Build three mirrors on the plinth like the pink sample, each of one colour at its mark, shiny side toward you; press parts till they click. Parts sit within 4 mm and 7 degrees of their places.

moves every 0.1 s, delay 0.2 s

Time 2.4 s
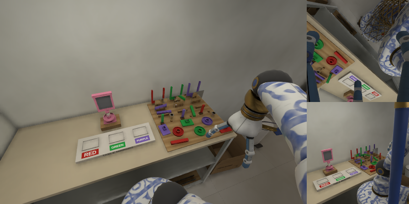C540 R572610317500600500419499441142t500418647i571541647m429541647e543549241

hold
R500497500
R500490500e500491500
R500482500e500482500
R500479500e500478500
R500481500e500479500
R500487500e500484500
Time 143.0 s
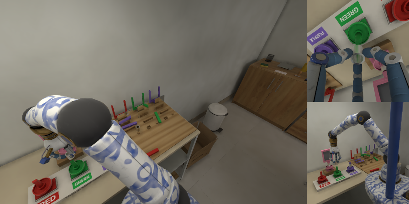C540 R400648326501600500409501542022t500481645i517509646m484509646e466553292

hold
R501503496500500501500
R501507493
R501508493
R500508496
R500506498
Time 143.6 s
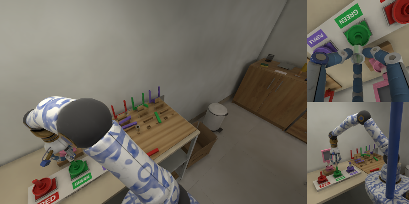C540 R400650324500600500409500542022t500481645i517509646m484509646e467552291

R500505499
R500505500
R500505500i491494495m508495497
R500507500
R500510500
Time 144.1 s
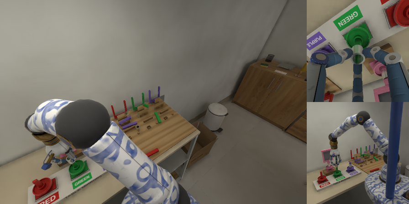C540 R400654323500600500409500542022t500481645i517509646m484509646e466553291

R500513500
R500516500
R501517500
R500517501
R500515500
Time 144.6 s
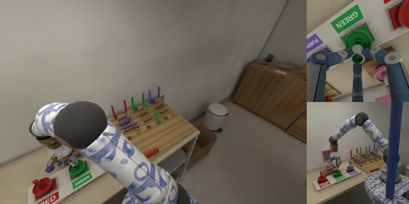C540 R400661323500600500409500542022t500481645i516508646m483509646e463555292

R500511500
R501506500
R500502500
R500501500
hold
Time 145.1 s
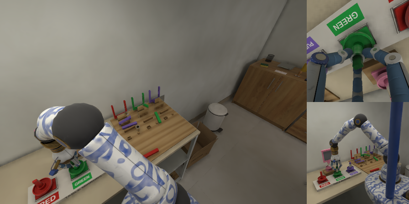C540 R400667323500600500409500542021t500481645i516508645m483509646e461557294

hold
Rt500505498i494496497m506497497
Rt500502499i498499499m502499499
Rt500499500i501500500m499500500
Rt500499500i501501500m499501500
Rt500498500i501501500m498501500
R500500500t500498500i502501500m498501500
Rt500498500
Rt500499500i502501500m498502500
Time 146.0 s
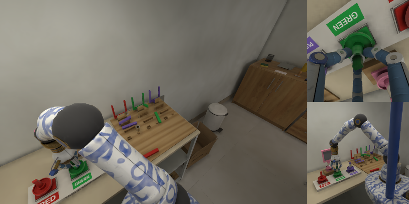C540 R400667323500600500409500542026t500478646i518510646m482510646e461557294

R500498500t500499500i502502500m498502500
R500491500t500499501i502502501
R501482501t500497501i503502501m497502501
R505475505
R511471510i502501500m498501500
R520473518t500499500i501501500
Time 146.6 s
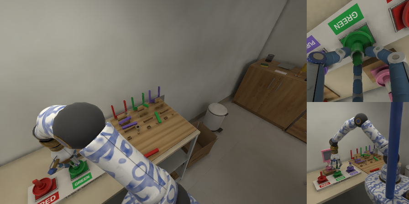C540 R401663323500600500409500542033t500476646i521512646m479512646e462556293

R528478526
R534486533
R537492536
R538497537
R538501537
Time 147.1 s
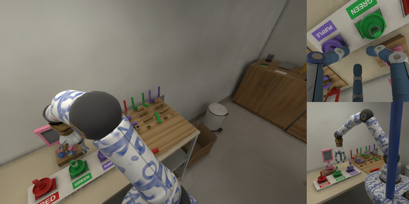C540 R412651335499600500409499542037t500474647i523513647m477513646e473549295

R539505537
R539507537e507501512
R538508537
R537509536
R538511537
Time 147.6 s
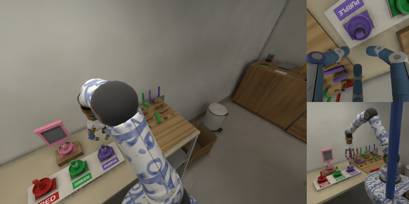C540 R433652355499600499409500542037t500474647i523513647m477513646e480548301

R538512537
R538514536
R537515535
R536517534
R534519533
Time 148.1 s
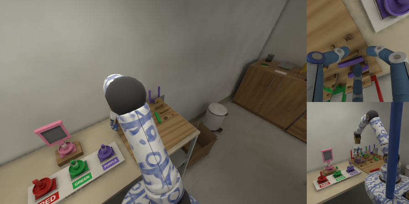C540 R454658375499600499409500542037t500474647i523513647m477513646e484552313

R529520528
R523520522
R515517514
R508514507
R502508503
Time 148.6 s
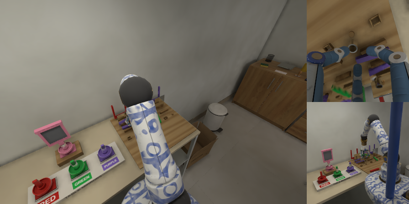C540 R470668391500600499409500542037t500474647i523513647m477513646e487560326

hold
hold
hold
R501506499
R501512499
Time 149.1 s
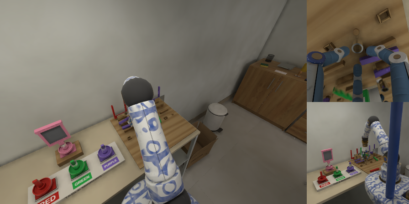C540 R472672393500600500409500542037t500474647i523513647m477513646e488562329

R500516499
R500517500
R500515500
R500512500
R500507499
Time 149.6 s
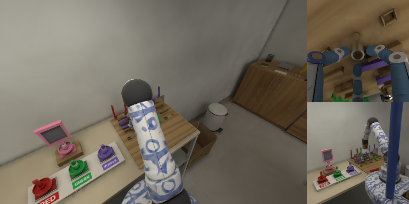C540 R473680393500600500409500542037t500474647i523513647m477513646e487565331

R500504500
hold
hold
Rt500503500i498499500m502499500
Rt500508500i493496500m507496500
Rt500512500i490494500m510495500
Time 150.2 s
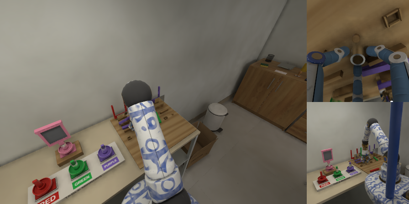C540 R472683393500600500409500542037t500474647i523513647m477513646e487567332

Rt500503500i497499500m503499500
Rt500504498i494497497m505497497
Rt500506496i491495495m509495495
R500499500t500509496i489493494m511494495
R500491500t500508497i490494495
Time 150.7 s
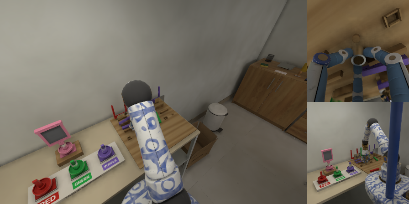C540 R472683393500600500409500542024t500481647i517510647m482510647e486566332

R499482499
R496473496
R491467492
R482465484
R473468477
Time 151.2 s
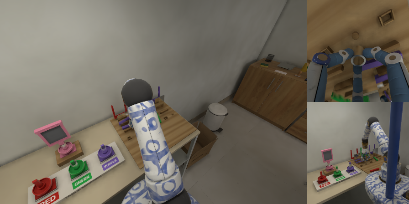C540 R472676392500600500409500542021t500482646i517509646m483509646e487563329

R467472472
R464476469
R462480467e488489474
R461483466
R461485466
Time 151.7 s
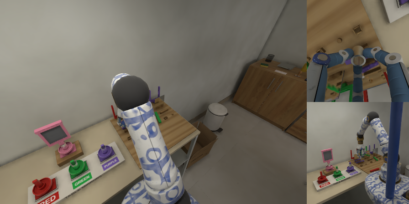C540 R455658378500600500409500542021t500482646i517509646m483509646e483552312

R461487467
R461489466
R460489466
R460490466
R460492466
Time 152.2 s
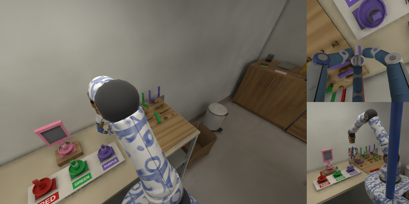C540 R436651361500600500409500542021t500482646i517509646m483509646e479549304

R460493466
R460493466
R460493465
R459494465
R459496465
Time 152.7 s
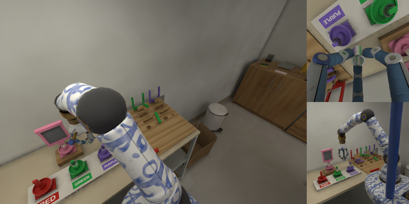C540 R414647342500600500409500542021t500482646i517509646m483509646e473550297

R460497465
R460497465
R460498466
R460500466
R461502466
